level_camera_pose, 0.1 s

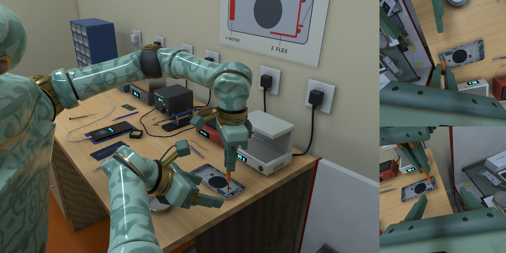R 27 447 549, 73 56 39, 48 -1 -88, 80. L 88 431 628, 0 100 0, -14 0 99, 10. Base. Camera 529, -1 46 89, 100 2 0
R507612387573556539548499412080 L522608407500600500486500599010 B500500500

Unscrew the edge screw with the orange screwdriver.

L522608407500600500446500584000
